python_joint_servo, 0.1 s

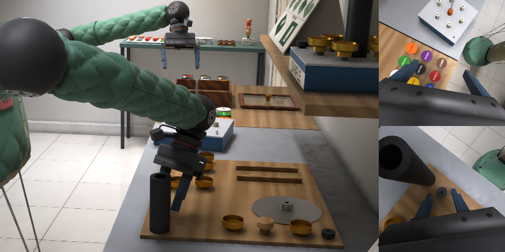R joints 117 49 -126 120 -77 94 10, 609 -297 46, -27 -35 -90, -80 61 0, 46. L joints 127 95 -110 109 117 -91 -56, 570 600 199, 12 -47 -88, -97 -25 0, 110. Torso joints 530. Base. Camera 712 -1442 547, -5 96 -27, 100 6 3
right.servo_j([2.040, 0.853, -2.195, 2.089, -1.343, 1.646, 0.181])
right.gripper.move(0.046)
left.servo_j([2.212, 1.659, -1.918, 1.910, 2.046, -1.590, -0.981])
left.gripper.move(0.110)
torso.move(0.530)
base.move(0.000, 0.000, 0.000)

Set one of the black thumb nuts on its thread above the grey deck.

right.servo_j([2.034, 0.859, -2.218, 2.099, -1.363, 1.623, 0.184])
